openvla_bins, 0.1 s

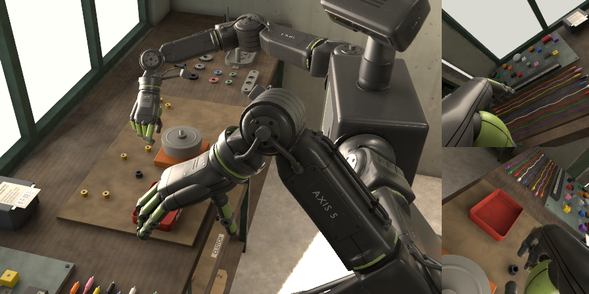R -188 -22 1470, 6 81 59, -19 59 -79, 23, tips 17 21 107, 16 74 108, 6 43 74, -10 41 66, -21 39 60. L -43 110 725, -1 80 59, 99 8 -9, 96, tips 15 12 123, 21 -106 124, 4 -106 125, -13 -107 122, -28 -104 102. Base. Camera 976, 1 -81 -59

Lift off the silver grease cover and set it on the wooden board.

143 122 138 127 137 129 62 128 128 128 128 128 128 128 128 128 128 128 128 128 128 128 128 128 128 128 128 128 255 128 128 128 128 128 128 128 128 128 128 128 128 128 128 128 128 128 128
